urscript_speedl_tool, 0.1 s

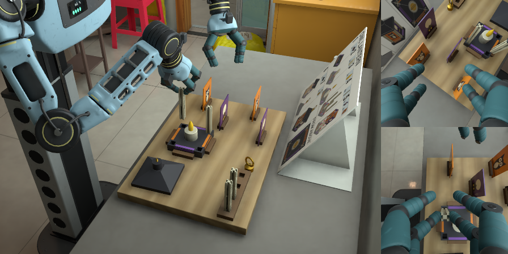R -37 611 960, 19 86 48, 93 0 -36, 25, tips 19 -20 131, 19 21 131, -19 13 131, -19 -12 131. L 88 600 1070, 12 87 -48, -97 0 -24, 60, tips 19 38 131, 19 -38 131, -19 -38 131, -19 38 131. Base. Camera 798, -2 62 78, 100 3 0

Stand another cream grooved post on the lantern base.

speedl(in_tool([-0.005, -0.001, 0.006, 0.00, 0.00, 0.00]), a=5) # right
rq_move(198) # right
set_thumb([0.000, 0.000, 0.000]) # right
set_index([0.000, 0.000, 0.000]) # right
set_middle([0.000, 0.000, 0.000]) # right
set_ring([0.000, 0.000, 0.000]) # right
speedl(in_tool([0.000, 0.000, 0.000, 0.00, 0.00, 0.00]), a=5) # left
rq_move(117) # left
set_thumb([0.000, 0.000, 0.000]) # left
set_index([0.000, 0.000, 0.000]) # left
set_middle([0.000, 0.000, 0.000]) # left
set_ring([0.000, 0.000, 0.000]) # left
set_base([0.000, 0.000, 0.00])
